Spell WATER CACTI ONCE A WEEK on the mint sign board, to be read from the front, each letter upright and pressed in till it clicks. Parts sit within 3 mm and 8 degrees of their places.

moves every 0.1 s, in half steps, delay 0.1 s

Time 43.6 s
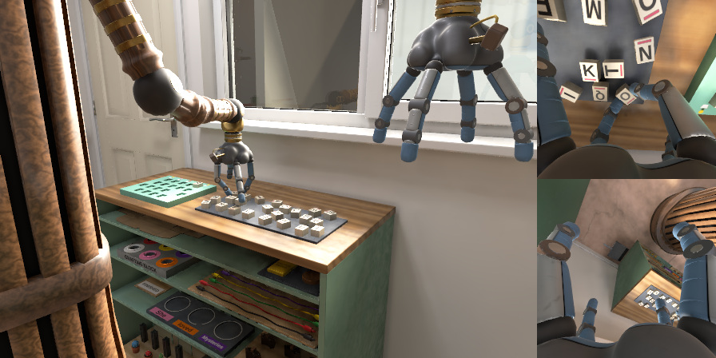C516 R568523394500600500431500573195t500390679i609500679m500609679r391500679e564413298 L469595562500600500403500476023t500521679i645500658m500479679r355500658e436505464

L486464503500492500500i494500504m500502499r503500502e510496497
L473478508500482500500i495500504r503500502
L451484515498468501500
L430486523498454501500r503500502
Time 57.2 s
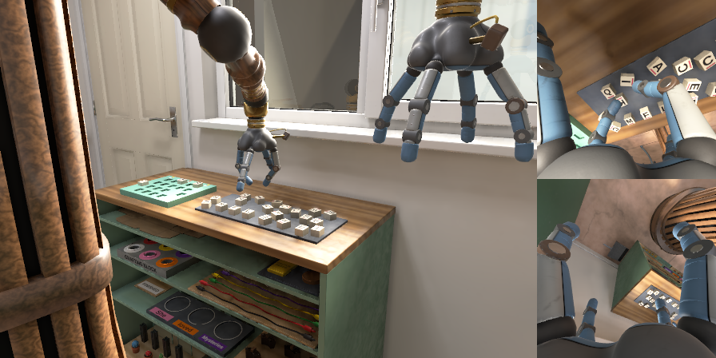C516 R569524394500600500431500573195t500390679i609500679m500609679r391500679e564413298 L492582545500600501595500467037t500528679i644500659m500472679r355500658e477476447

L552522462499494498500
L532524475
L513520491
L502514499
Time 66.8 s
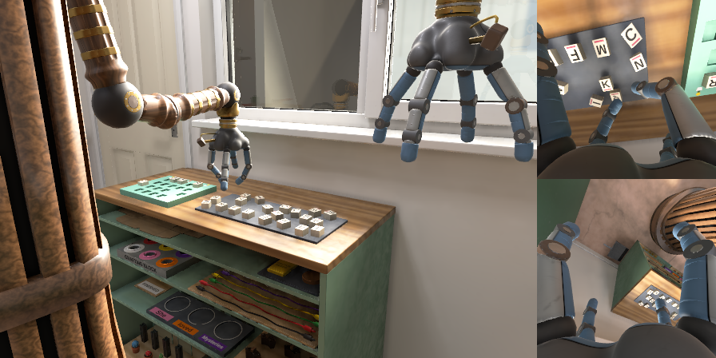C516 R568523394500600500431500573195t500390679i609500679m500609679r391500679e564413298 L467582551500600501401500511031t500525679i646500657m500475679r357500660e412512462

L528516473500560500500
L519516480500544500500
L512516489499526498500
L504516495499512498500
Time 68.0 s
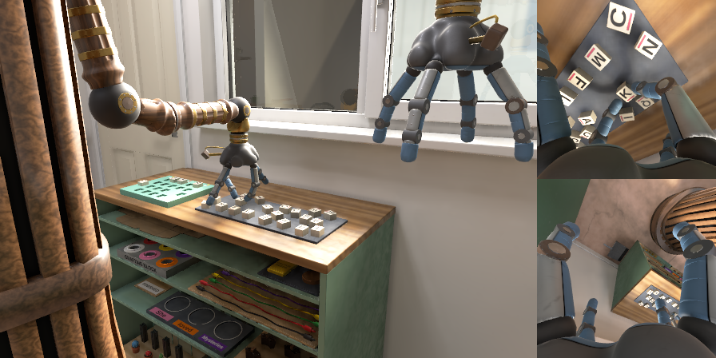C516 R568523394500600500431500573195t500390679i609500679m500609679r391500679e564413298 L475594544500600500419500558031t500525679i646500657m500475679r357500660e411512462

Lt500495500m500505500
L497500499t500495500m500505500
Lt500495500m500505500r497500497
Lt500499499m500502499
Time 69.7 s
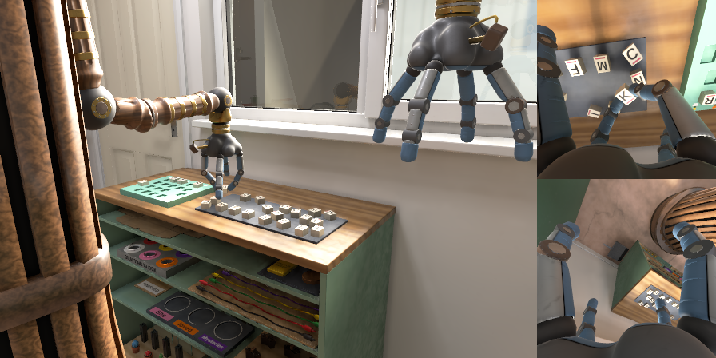C516 R568523394500600500431500573195t500390679i609500679m500609679r391500679e564413298 L459586547500600501400500490023t500520679i636500665m500478679r365500667e394513465

L433498512497420499500e457498505
L436496512497420499500e465498499
L434496513500420500500
L434498513500422500500
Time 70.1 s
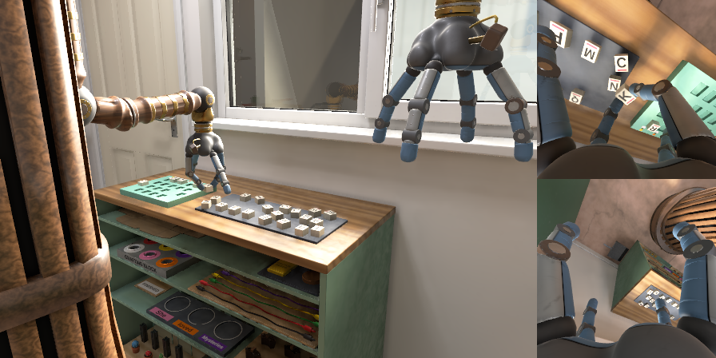C516 R568523394500600500431500573195t500390679i609500679m500609679r391500679e564413298 L445585550500600500425500433023t500520679i636500665m500478679r365500667e383512466

L434498513500422500500
L433496512498422501500
L433496512498422501500
L436498512500420500500
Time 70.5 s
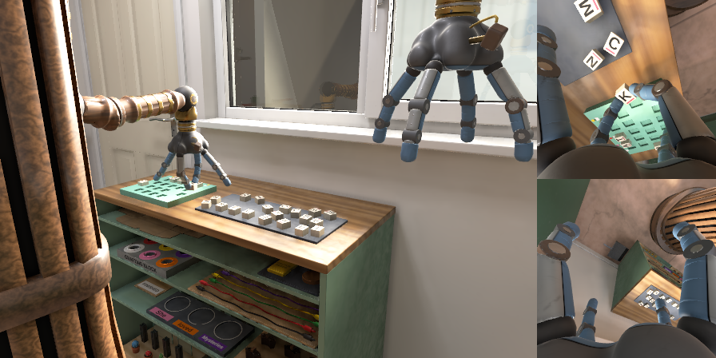C516 R568523394500600500431500573195t500390679i609500679m500609679r391500679e564413298 L430584553500600500478500402023t500520679i636500665m500478679r365500667e378512463

L434498513500420500500e489498488
L434498513500422500500
L436502512500422500500
L440506511500428500500
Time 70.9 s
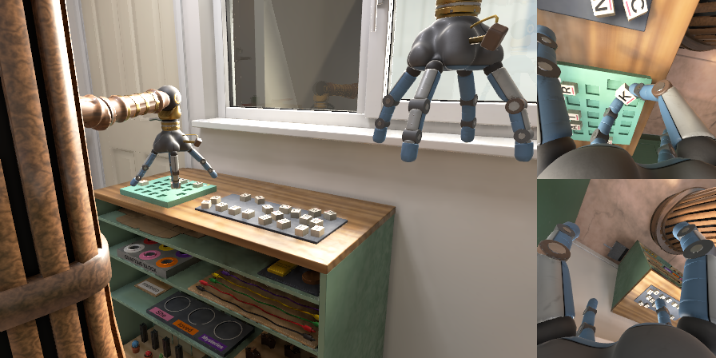C516 R568523394500600500431500573195t500390679i609500679m500609679r391500679e564413298 L416584556500600500539500408023t500520679i636500665m500478679r365500667e376512460

L450508509501440502500
L463508507501456502500
L475508505500472500500
L486512503500488500500
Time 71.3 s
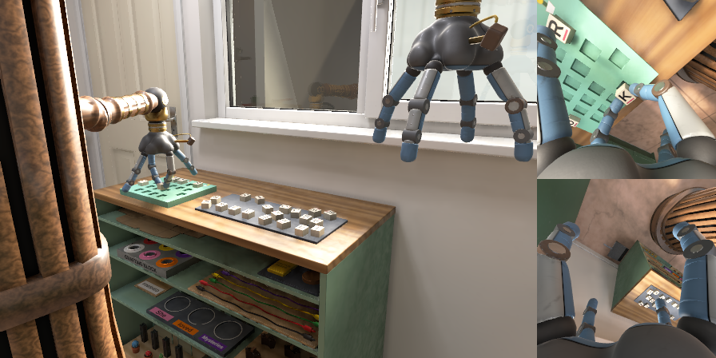C516 R568523394500600500431500573195t500390679i609500679m500609679r391500679e564413298 L405585558500600500577500436023t500520679i636500665m500478679r365500667e377512458

L496512500
L497506499
L497502499500500500500
hold
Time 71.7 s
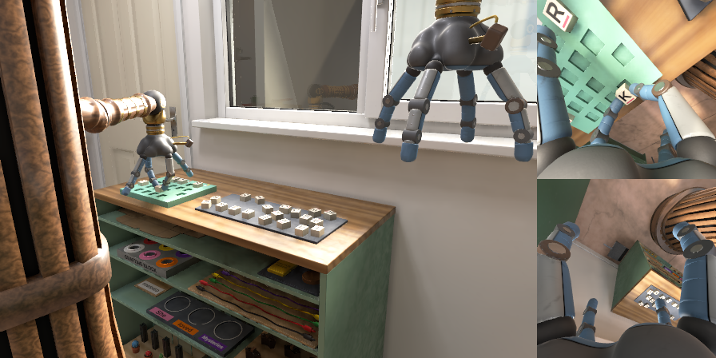C516 R568523394500600500431500573195t500390679i609500679m500609679r391500679e564413298 L404588558500600500580500440023t500520679i636500665m500478679r365500667e378512458

hold
L497512499500498500500
L499522498
L499520498
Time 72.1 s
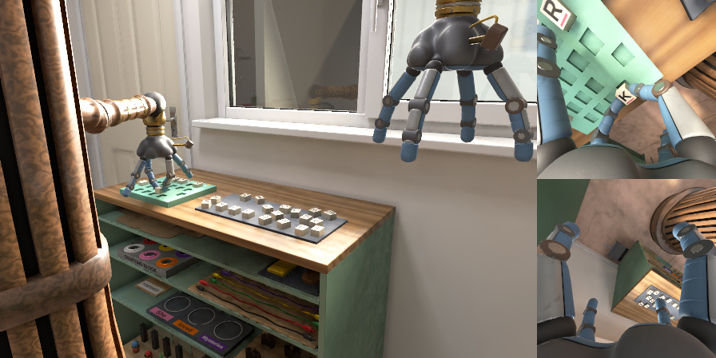C516 R568523394500600500431500573195t500390679i609500679m500609679r391500679e564413298 L404589558500600500581500441023t500520679i636500665m500478679r365500667e378512458

L498514501502500499500
L498510501
L497506499
hold
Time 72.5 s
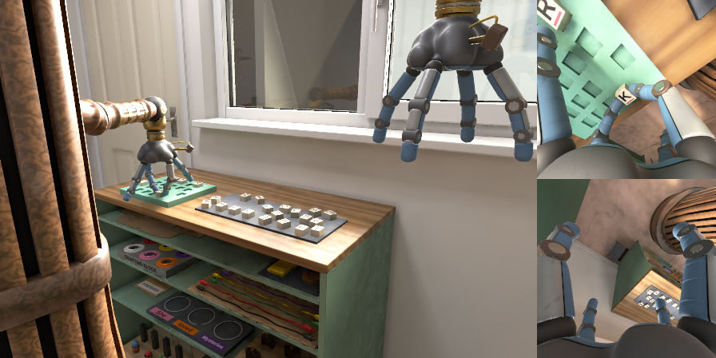C516 R568523394500600500431500573195t500390679i609500679m500609679r391500679e564413298 L404592558500600500581500441022t500520679i636500665m500478679r365500667e378512458

L497502499t500498499m500506497r495500496
hold
hold
L498502501m500504498r497500498
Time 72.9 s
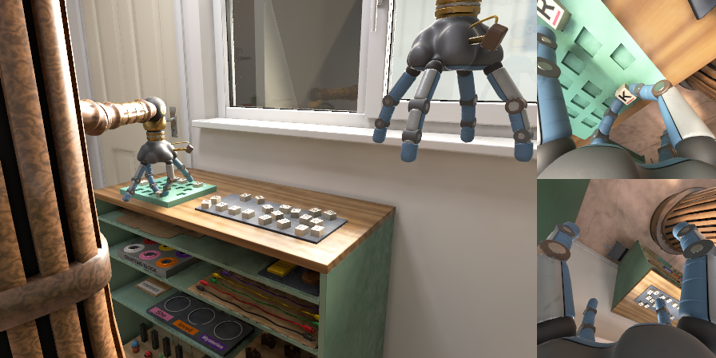C516 R568523394500600500431500573195t500390679i609500679m500609679r391500679e564413298 L404593558500600500581500441022t500520679i636500665m500479679r364500666e378512458

Lt500499500m500501500r499500500
Lt500501500m500499500r501500501
Lm500498500
Lt500502500m500498500
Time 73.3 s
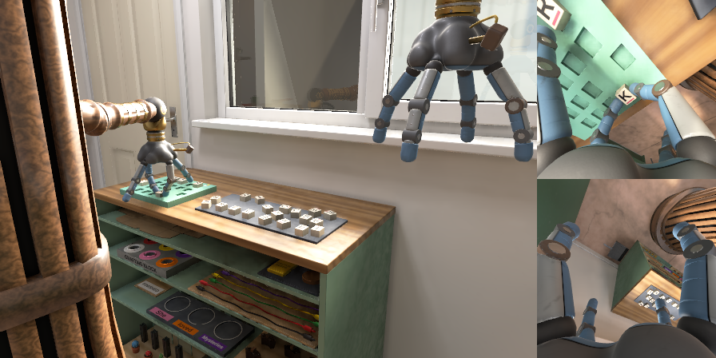C516 R568523394500600500431500573195t500390679i609500679m500609679r391500679e564413298 L404593558500600500581500441024t500521679i636500665m500477680r363500666e378512458

L497498499t500503500m500497500
L497482499t500504500m500496500
L502466499500498500500t500502500i504500497m500499500r495500496
L520460496500492500500i507500495r493500494
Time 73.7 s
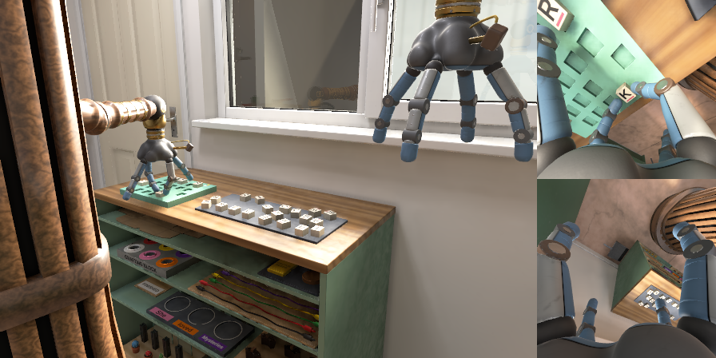C516 R568523394500600500431500573195t500390679i609500679m500609679r391500679e564413298 L404590558500600500581500441031t500525679i636500665m500474679r364500666e378512458

L546464493500484500500i508500494r493500494
L575470491498474501500i506500495r494500495
L599476489497466499500m500500499r496500496
L613486485499462498500r497500497
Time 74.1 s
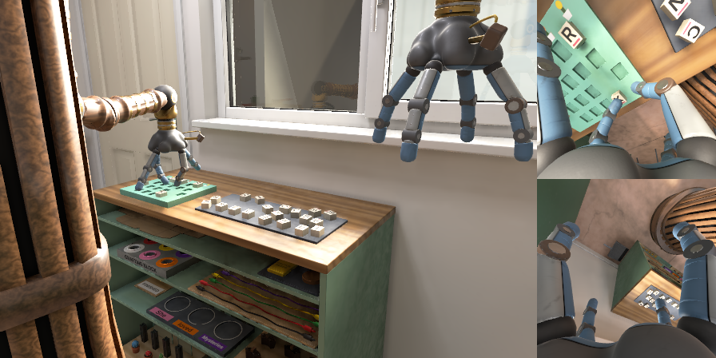C516 R568523394500600500431500573195t500390679i609500679m500609679r391500679e564413298 L417583557500600500589500455031t500525679i644500659m500475679r356500660e381513458

L617494484500460500500i502500498
L618498483500460500500
L619498484499460498500
L618498485499460498500i503500497
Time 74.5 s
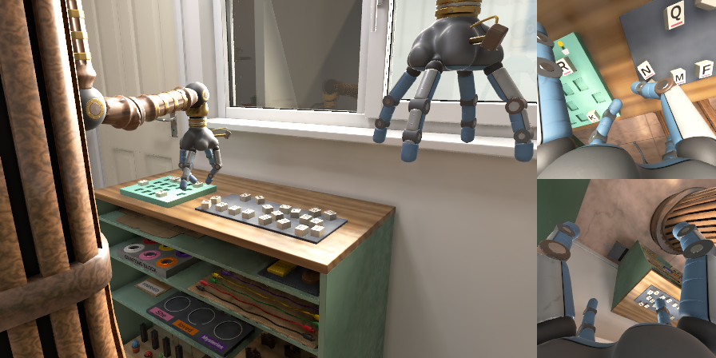C516 R569523394500600500431500573195t500390679i609500679m500609679r391500679e564413298 L444581553499600500599501485031t500525679i644500660m500475678r354500658e392513462

L619496484502460499500
L618496483502460499500
L615498485499462498500
L604508486499466498500e579488511
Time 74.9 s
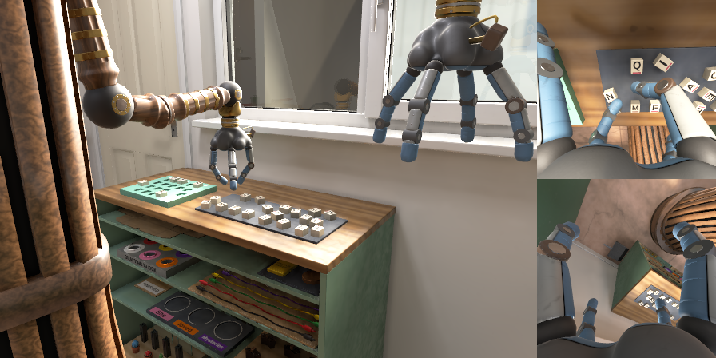C516 R569523394500600500431500573195t500390679i609500679m500609679r391500679e564413298 L471581549500600500599500516031t500525679i643500660m500475678r354500657e406512466

L589516487502470499500
L565524489502478499500i504500496
L538528495499486498500
L517524498501494497500
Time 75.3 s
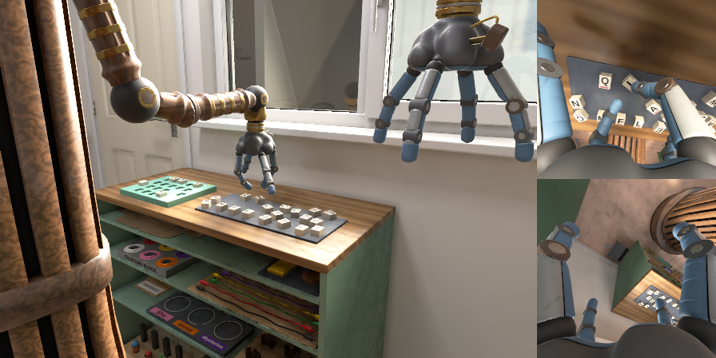C516 R569524394500600500431500573195t500390679i609500679m500609679r391500679e564413298 L490586547499600500593501536031t500525679i643500660m500475678r354500657e421510468

L500516500
hold
hold
hold
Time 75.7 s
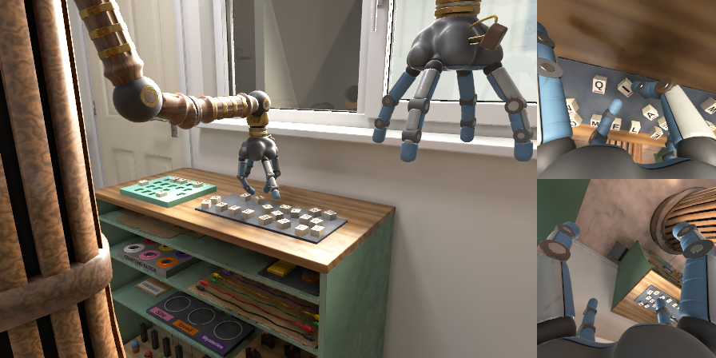C516 R568523394500600500431500573195t500390679i609500679m500609679r391500679e564413298 L491589547500600500593500538031t500525679i643500660m500475678r354500657e423509468

hold
L497520499
L497538499
L498530501
L498514501t500496499i503500498m500502500
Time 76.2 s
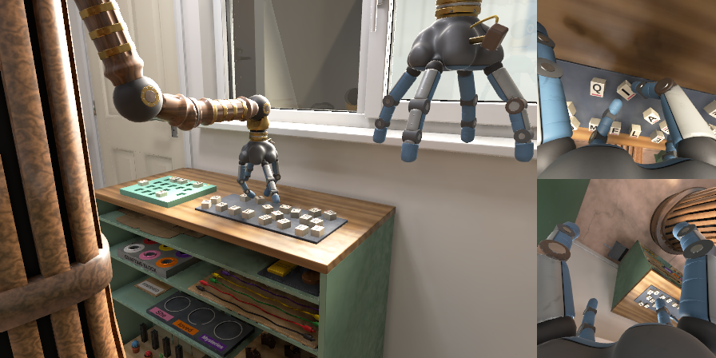C516 R568523394500600500431500573195t500390679i609500679m500609679r391500679e564413298 L491593547500600500593500538031t500525679i643500660m500475678r354500657e423509468

L497506499t500494499m500504500
hold
Lt500495500m500504500
Lt500499499m500502499
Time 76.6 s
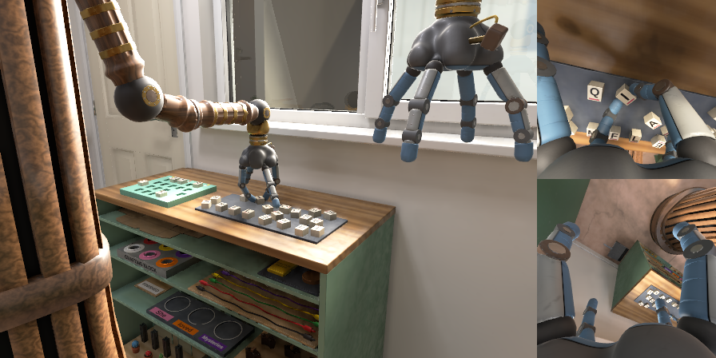C516 R568523394500600500431500573195t500390679i609500679m500609679r391500679e564413298 L491595547500600500593500538024t500520679i645500658m500477679r354500657e423509468

Lt500499499i496500503m500503498r504500504
L496496500i494500505r506500505
L497476499t500497499i494500505m500504499r508500506
L496456500i495500504r504500503
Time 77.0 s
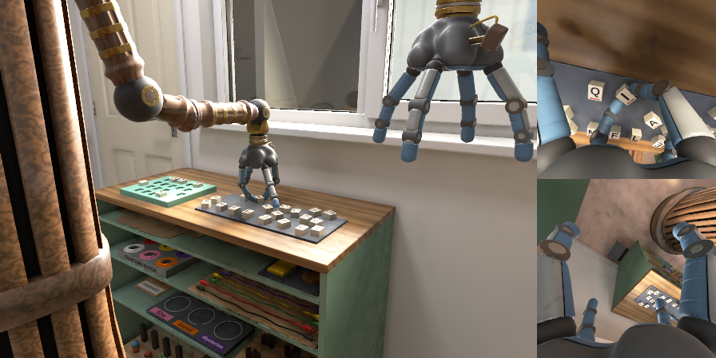C516 R569523394500600500431500573195t500390679i609500679m500609679r391500679e564413298 L491594547500600500593500538023t500520679i642500661m500478678r358500661e423509468

L485460506498504501500i495500504r504500503
L468474513498512501500
L444484522500524500500
L420488533500534500500
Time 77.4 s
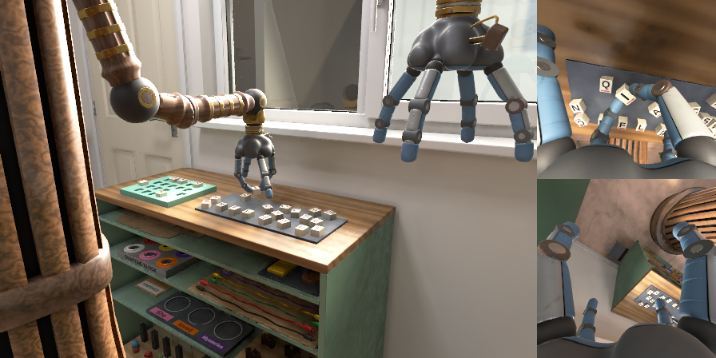C516 R569524394500600500431500573195t500390679i609500679m500609679r391500679e564413298 L486587549500600500595500531023t500520679i637500665m500477679r363500665e421510468

L398490543500542500500
L383492549500548500500
L378494552500552500500
L378494552500552500500
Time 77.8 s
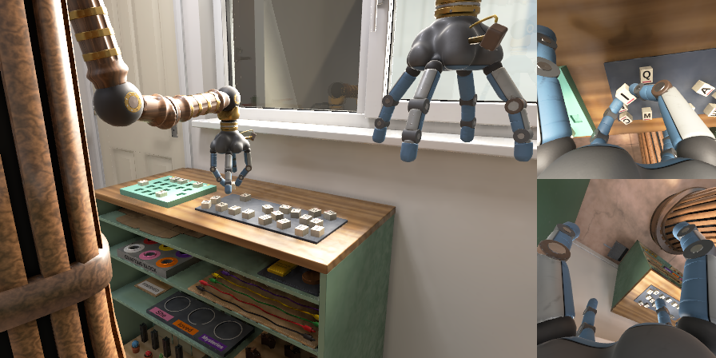C516 R568523394500600500431500573195t500390679i609500679m500609679r391500679e564413298 L463585559500600500600500497023t500520679i636500665m500477679r364500665e411512468

L378494552500552500500
L379496551501552502500
L393500546501546502500
L408502540501540502500
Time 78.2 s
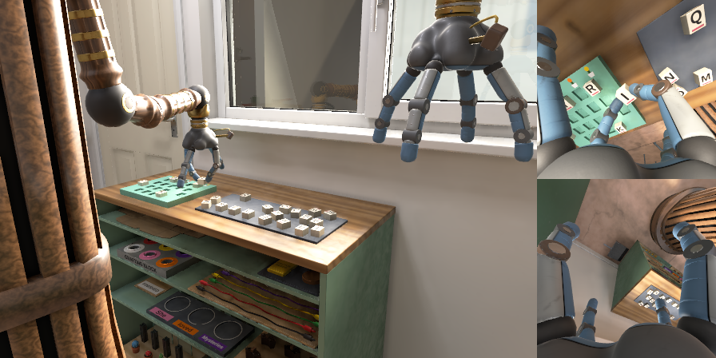C516 R568523394500600500431500573195t500390679i609500679m500609679r391500679e564413298 L437584570501600500591499458023t500520679i636500665m500477679r364500665e406512470

L431508529501530502500
L455514518501518502500
L479514507501508502500
L494512501
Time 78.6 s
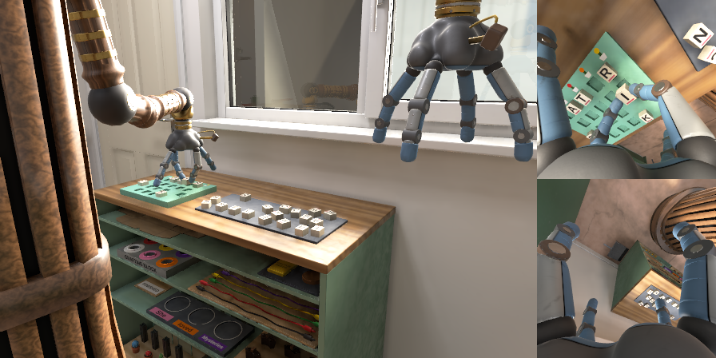C516 R568523394500600500431500573195t500390679i609500679m500609679r391500679e564413298 L423586576500600500581500441023t500520679i636500665m500477679r364500665e406512473

L498508501
hold
hold
L500512500
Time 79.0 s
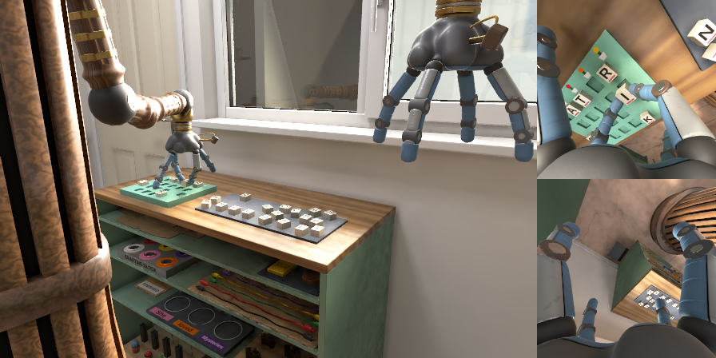C516 R569523394500600500431500573195t500390679i609500679m500609679r391500679e564413298 L423588576500600500581500441023t500520679i636500665m500477679r364500665e406512473

L500522500m500505498
L500520500
L498512501
L497510499
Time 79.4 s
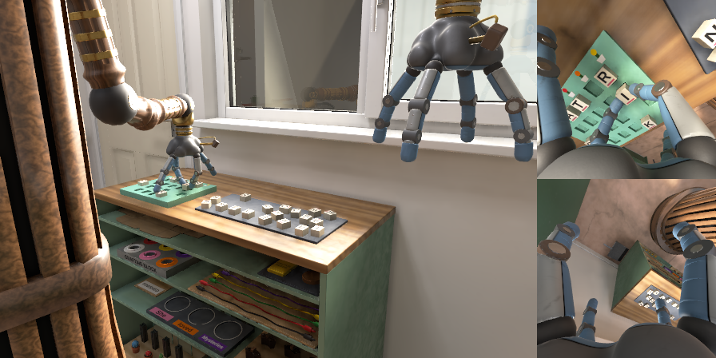C516 R568523394500600500431500573195t500390679i609500679m500609679r391500679e564413298 L424591576500600500581500441023t500520679i636500665m500478679r364500665e406511474

L497508499
hold
hold
hold
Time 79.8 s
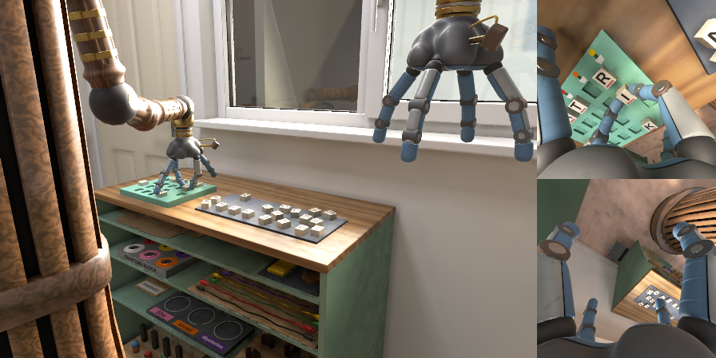C516 R568523394500600500431500573195t500390679i609500679m500609679r391500679e564413298 L424593576500600500581500441022t500520679i636500665m500478679r364500665e406511474

L498502501t500499500m500502499
Lt500501500m501500500
L498502501m500499500
Lt500502500m500498500
Lt500502500m500498500
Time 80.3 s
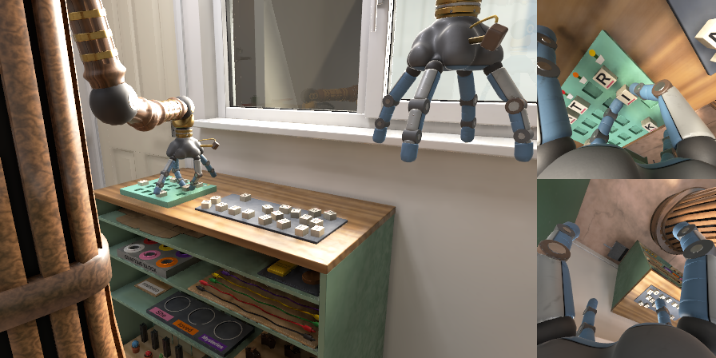C516 R568523394500600500431500573195t500390679i609500679m500609679r391500679e564413298 L424593576500600500581500441025t500521679i636500665m500477680r364500665e406511474

L497496499t500503500m500497500
L497480499t500504500i503500498r497500498
L501466497500502500500t500502500i506500495m500499500r494500495
L517466489500512500500t500504500i508500494m500497500r493500494
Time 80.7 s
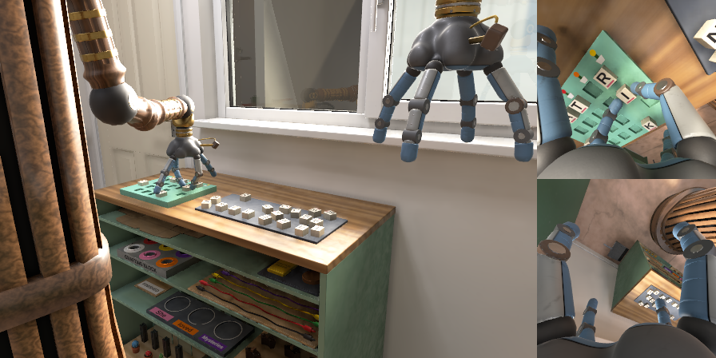C516 R568523394500600500431500573195t500390679i609500679m500609679r391500679e564413298 L424591576500600500581500441030t500524679i637500665m500474679r363500665e406511473

L539470476499522498500i507500495m500498499r494500495
L564472462499532498500r496500496
L583476452498540501500i501500499r497500498
L596484447498548501500i501500499
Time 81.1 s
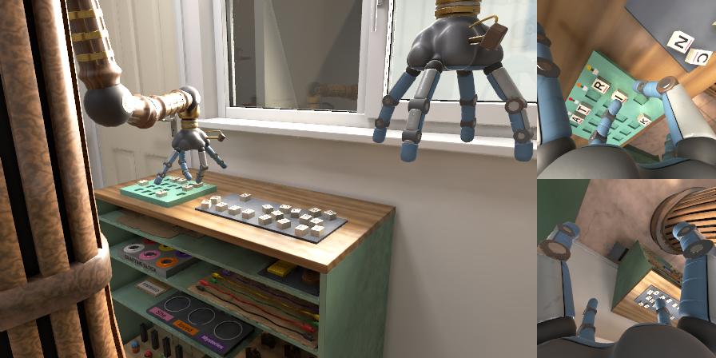C516 R568523394500600500431500573195t500390679i609500679m500609679r391500679e564413298 L433584571500600501570500429036t500528679i645500659m500472679r356500659e404512470

L602490444500550500500i502500498
L602494441499550498500i503500497
L602496441499550498500
L602498444497550499500
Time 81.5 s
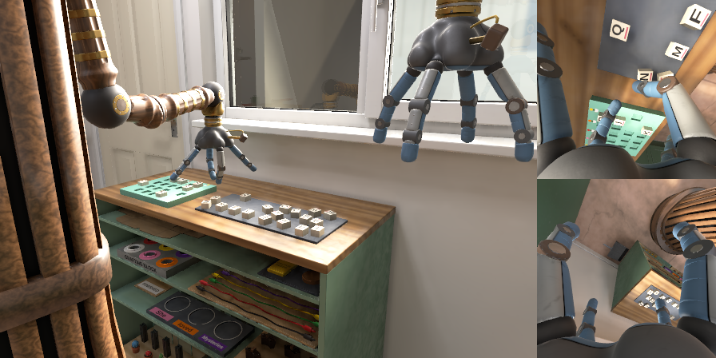C516 R569524394500600500431500573195t500390679i609500679m500609679r391500679e564413298 L455581558499600501539501408036t500528679i644500660m500472679r354500658e404513467

L602500444497550499500
L603498443499550498500
L602498441499550498500
L601498442499550498500
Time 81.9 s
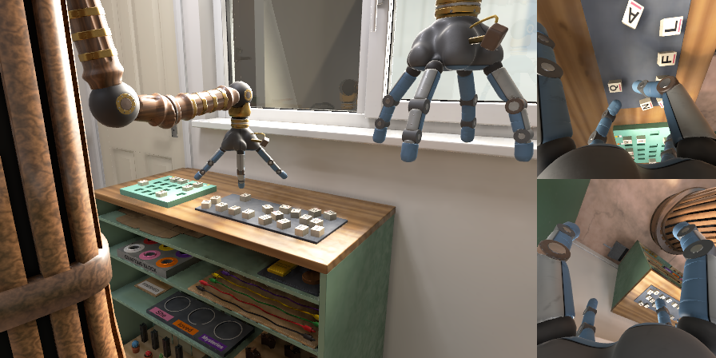C516 R569523394500600500431500573195t500390679i609500679m500609679r391500679e564413298 L479581545499600500500500400036t500528679i643500660m500472679r354500658e410512467

L601498442499550498500e554488498
L601496442499550498500
L602498441499550498500
L602502444499550498500
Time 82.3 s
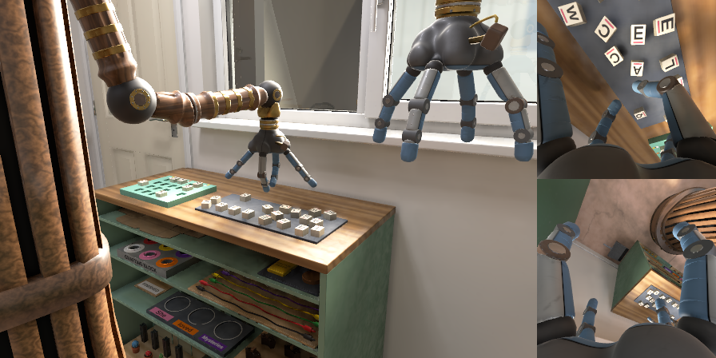C516 R568523394500600500431500573195t500390679i609500679m500609679r391500679e564413298 L502581532499600500461500408036t500528679i643500660m500472679r354500658e421510467

L599504443499548498500
L588512449499544498500
L576518456501538497500
L555522467501528497500
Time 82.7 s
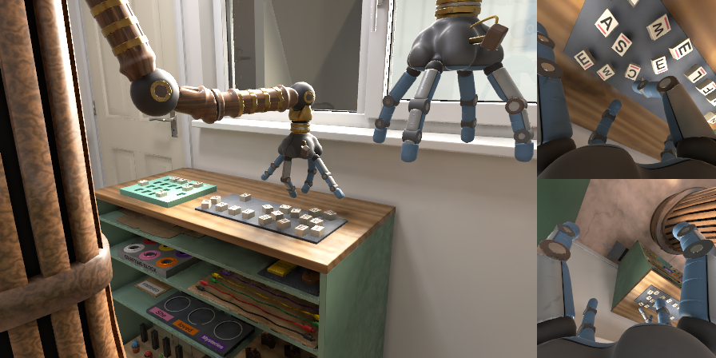C516 R569524394500600500431500573195t500390679i609500679m500609679r391500679e564413298 L525583520499600500430499428036t500528679i643500660m500472679r354500658e435505468

L532522480499518498500
L514518492499508498500
L502512499
L496506500
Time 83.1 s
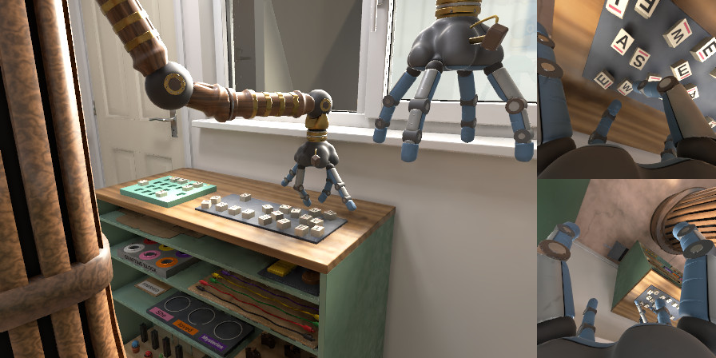C516 R569523394500600500431500573195t500390679i609500679m500609679r391500679e564413298 L534588514499600500420500440036t500528679i643500660m500472679r354500658e441502469

L496500500
hold
hold
L498518501
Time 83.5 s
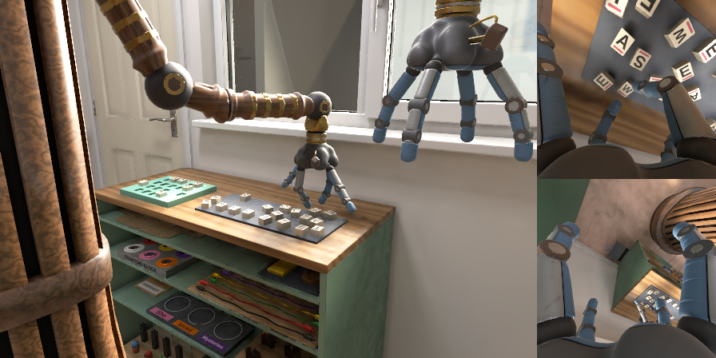C516 R568523394500600500431500573195t500390679i609500679m500609679r391500679e564413298 L534589514500600500420500440036t500528679i643500660m500472679r354500658e441502468

L498536501
L497530499
L497516499t500496499i503500497m500502500
Lt500494499m500504500
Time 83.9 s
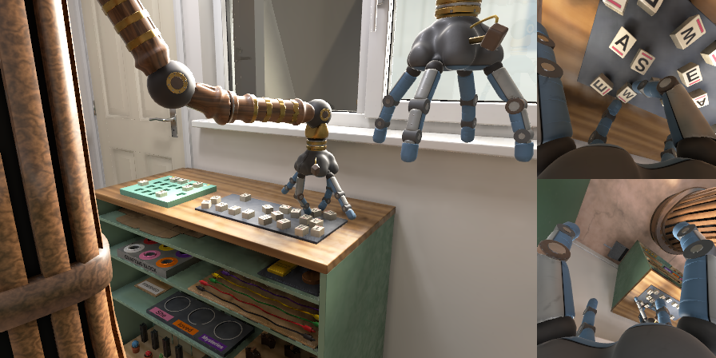C516 R569523394500600500431500573195t500390679i609500679m500609679r391500679e564413298 L534594515500600500420500440036t500528679i643500660m500472679r354500658e442502469

Lt500494500
Lt500496500i503500497m500505500
Lt500499499m500503499
Li501500499m500503498r503500502
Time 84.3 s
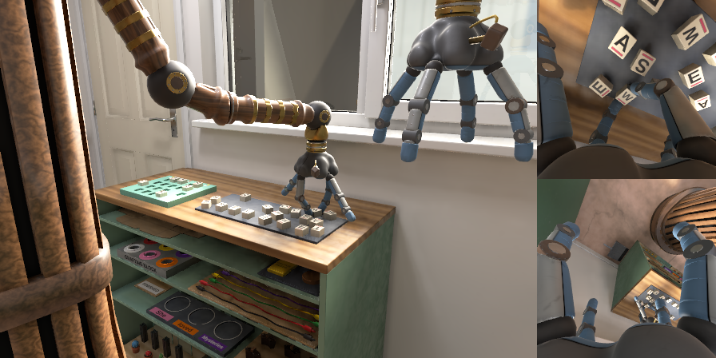C516 R568523394500600500431500573195t500390679i609500679m500609679r391500679e564413298 L534595514500600500420500440029t500523679i643500661m500474680r354500658e442502469

L497496499i499500500r504500503
L497476499t500497499i499500501m500504498r504500503
L495456503m500503499r506500505
L486462508500492500500
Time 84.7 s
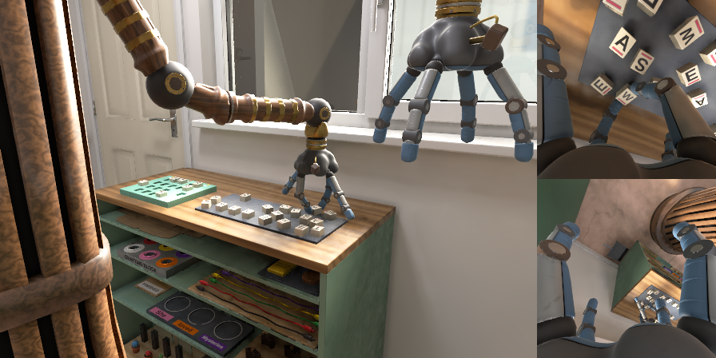C516 R569524394500600500431500573195t500390679i609500679m500609679r391500679e564413298 L534592514500600500420500440029t500524679i639500664m500475678r358500661e442502469

L473480517500482500500
L452490533500468500500
L430490548500454500500i499500500r502500501
L412490560500440500500
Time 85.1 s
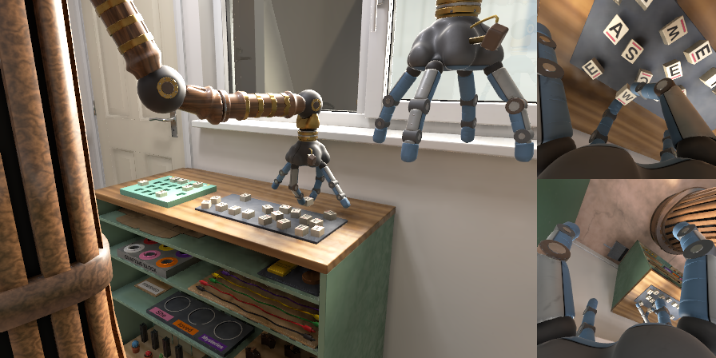C516 R569524394500600500431500573195t500390679i609500679m500609679r391500679e564413298 L526587520500600500433501426029t500523679i641500662m500475679r363500665e437504468

L401490569498430501500
L396492571498428501500i496500503
L394496572500428500500
L394498572501428502500
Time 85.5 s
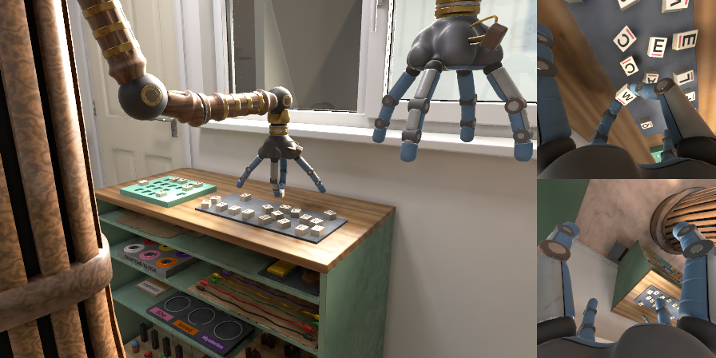C516 R568523394500600500431500573195t500390679i609500679m500609679r391500679e564413298 L505585535501600500480500402029t500523679i638500664m500475679r365500666e425508469

L396496571501426502500
L396496571501426502500
L396498573500428500500
L395498574500428500500
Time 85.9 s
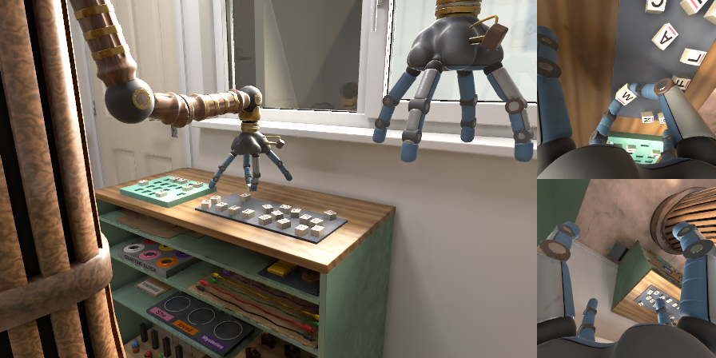C516 R568523394500600500431500573195t500390679i609500679m500609679r391500679e564413298 L481585552500600500537500407029t500523679i635500666m500475679r364500666e417510470

L394498572501428502500
L396496571501428502500e506498515
L396496571501428502500
L397498570501428502500
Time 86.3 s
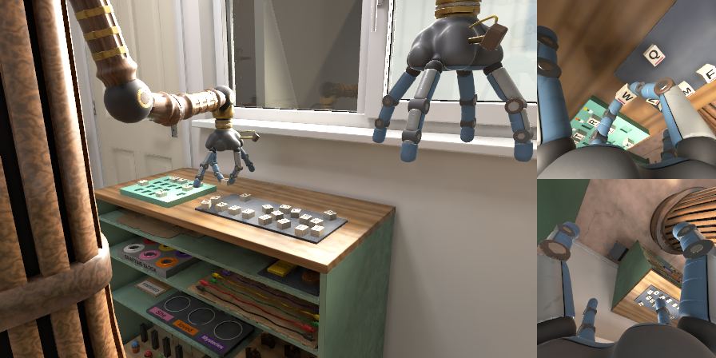C516 R568523394500600500431500573195t500390679i609500679m500609679r391500679e564413298 L458584568501600499581499442029t500523679i635500666m500475679r364500666e415510473

L396498573501428502500
L396496573503428501500
L396496573503428501500
L396496571501428502500
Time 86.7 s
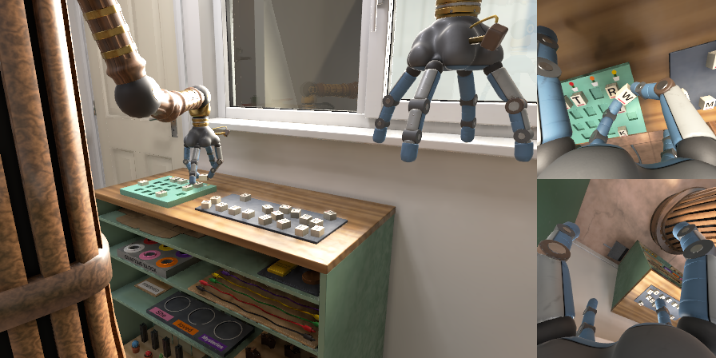C516 R568523394500600500431500573195t500390679i609500679m500609679r391500679e564413298 L435584584501600500600499495029t500523679i635500666m500475679r364500666e419508480

L396498573501428502500
L396500573501428502500
L398502572501430502500
L407504567502436504500
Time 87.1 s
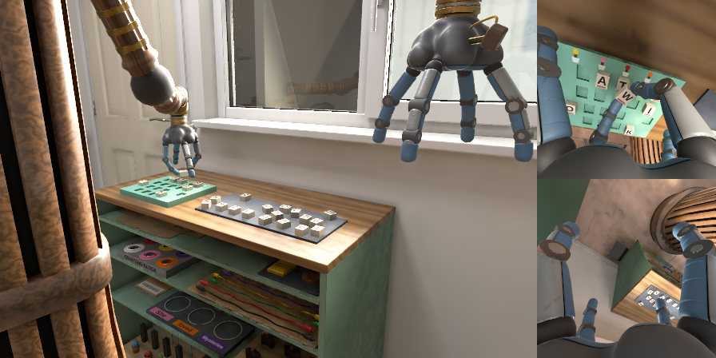C516 R568523394500600500431500573195t500390679i609500679m500609679r391500679e564413298 L412584600501600499587499550029t500523679i635500666m500475679r364500666e423502496

L420504558502444504500
L443504541504460503500
L464506527504476503500
L482508512501490502500
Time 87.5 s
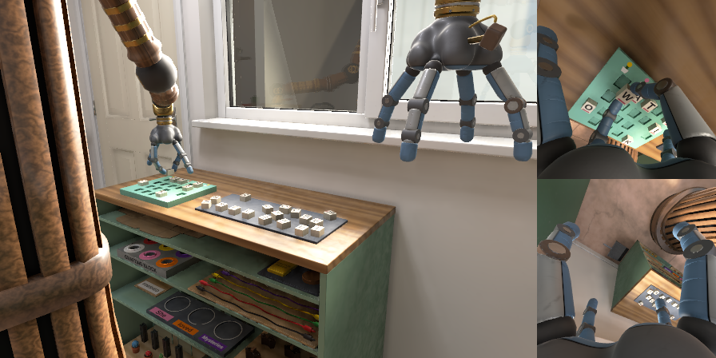C516 R568523394500600500431500573195t500390679i609500679m500609679r391500679e564413298 L397586611501600499562500579029t500523679i635500666m500475679r364500666e422494512

L496508505501498502500
L499506498
L501502497
hold
